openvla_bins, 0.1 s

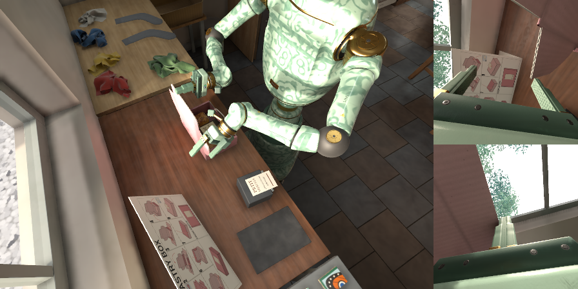R -151 -213 862, -85 39 -36, 9 -56 -82, 0. L -52 35 820, -65 67 36, 56 10 82, 108. Base. Camera 950, -4 -51 -86

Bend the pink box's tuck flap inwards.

127 129 129 128 128 128 0 128 128 128 128 128 128 249 128 128 128
